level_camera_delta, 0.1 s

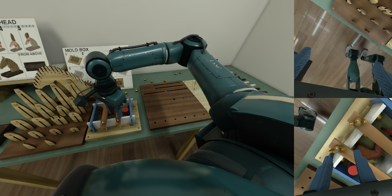R -132 327 260, 0 100 1, -87 0 49, 38. L -490 142 96, 0 100 0, 85 0 52, 110. Base. Head -31 43. Camera 440, 0 68 73, 100 0 0

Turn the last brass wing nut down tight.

R501500496500454500500 L500500500 B500500500 E501500
